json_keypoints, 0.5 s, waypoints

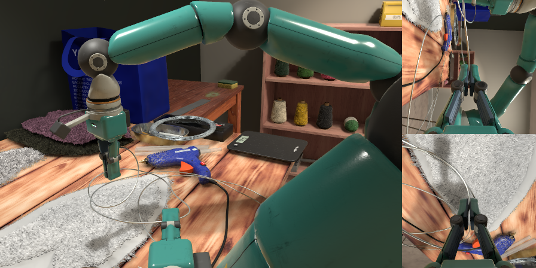R 661 -179 118, 2 -1 -100, 70 -71 2, 1. L 531 33 142, 4 -100 0, 0 0 100, 1. Camera 504 452 446, -5 -93 -37, -100 6 -2
{"right": {"points": [658.6, -177.9, 238.4, 653.6, -171.6, 118.1, 668.6, -186.9, 118.6]}, "left": {"points": [526.9, 153.0, 141.7, 531.2, 33.1, 152.0, 531.1, 33.1, 131.5]}}

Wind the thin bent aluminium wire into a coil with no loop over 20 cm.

{"right": {"points": [665.6, -87.6, 244.4, 654.9, -82.8, 124.5, 674.5, -78.5, 124.7]}, "left": {"points": [527.4, 153.0, 141.8, 530.8, 33.0, 152.0, 530.8, 33.0, 132.0]}}
